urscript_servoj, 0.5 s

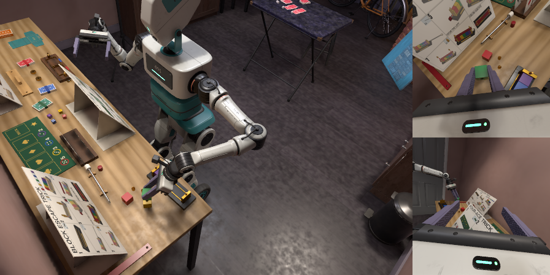R joints 0 37 56 134 -60 83 -29, 339 -266 370, 57 82 -7, 82 -56 13, 128. L joints 82 87 -85 107 -78 54 -28, 491 371 130, 45 -37 -81, -67 -74 -4, 35. Torso joints 372. Base. Camera 776 916 1192, -48 -44 -76, -74 67 8
servoj([0.0042, 0.6495, 0.9725, 2.3332, -1.0550, 1.4500, -0.5045]) # right
rq_move(0) # right
servoj([1.4321, 1.5175, -1.4776, 1.8690, -1.3563, 0.9490, -0.4833]) # left
rq_move(185) # left
set_torso([0.372])
set_base([0.000, 0.000, 0.0000])

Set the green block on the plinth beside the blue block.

servoj([0.0043, 0.6501, 0.9722, 2.3339, -1.0560, 1.4496, -0.5036]) # right
servoj([1.3962, 1.6937, -1.5659, 1.8589, -0.9315, 1.1242, -1.3975]) # left
rq_move(205) # left
set_base([0.000, 0.000, 0.0002])
